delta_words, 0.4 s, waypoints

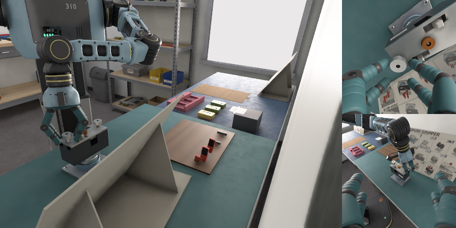R -513 108 508, 85 48 21, 21 6 -98, 112, tips 19 -66 131, 19 66 131, -19 66 131, -19 -66 131. L -264 318 518, 6 98 -19, 91 2 41, 30, tips 19 23 131, 19 -23 131, -19 -23 131, -19 22 131. Base. Camera 460, 2 42 91, 100 -4 0

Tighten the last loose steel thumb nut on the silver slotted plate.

R right 0 tipaway 0 L right 2 away 2 ccw 8 close 1t500499500i500500500m500500500r500500500 B500500500
